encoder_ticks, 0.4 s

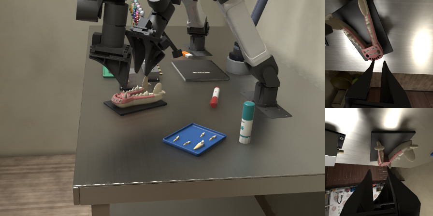R joints 59 50 50 40 104 16, 396 198 80, 54 41 -74, -61 79 0, 34. L joints 3 32 71 70 88 -13, 459 284 82, 12 -4 -99, 27 96 0, 18. Camera 616 1250 425, -24 -89 -39, -97 24 4
2717,2619,2613,2498,3232,2231,34,2081,2414,2860,2840,3052,1904,18

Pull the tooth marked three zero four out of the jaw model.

2725,2641,2616,2485,3232,2242,34,2083,2414,2891,2806,3050,1904,19
